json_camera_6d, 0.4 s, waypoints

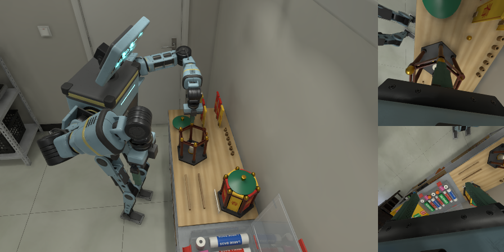R -147 136 810, -5 69 72, 25 -69 68, 110. L 20 -33 1491, -4 70 71, 99 -5 11, 0. Base. Camera 1273, 4 -70 -72
{"right": {"position": [-0.147, 0.136, 0.810], "rotation": [-0.968, -0.209, 0.137, 0.245, -0.688, 0.683], "gripper": 0.110}, "left": {"position": [0.020, -0.033, 1.491], "rotation": [-0.117, -0.711, 0.693, 0.992, -0.055, 0.111], "gripper": 0.000}, "base": [0.000, 0.000, 0.000]}

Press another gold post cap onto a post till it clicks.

{"right": {"position": [-0.146, 0.134, 0.809], "rotation": [-0.969, -0.205, 0.139, 0.244, -0.689, 0.683], "gripper": 0.110}, "left": {"position": [0.019, -0.035, 1.491], "rotation": [-0.116, -0.707, 0.698, 0.992, -0.050, 0.115], "gripper": 0.029}, "base": [0.000, 0.000, 0.000]}
